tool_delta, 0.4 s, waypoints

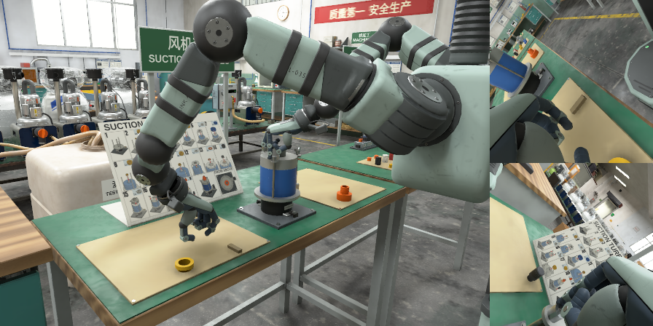R 72 233 954, -29 96 4, -95 -30 10, 0, tips 18 37 67, 15 39 104, 5 37 62, -8 34 56. L -93 359 707, 0 100 1, -75 0 -66, 15, tips 14 -20 90, 14 -59 92, 6 -37 63, -8 -34 55. Base. Camera 416, 0 26 97, 100 -1 0

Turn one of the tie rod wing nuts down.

R484483495500500500500t500500500i499506501m500500500r500499500 L500499500500500500501t500500500i500500500m500500500r500500500 B500500500
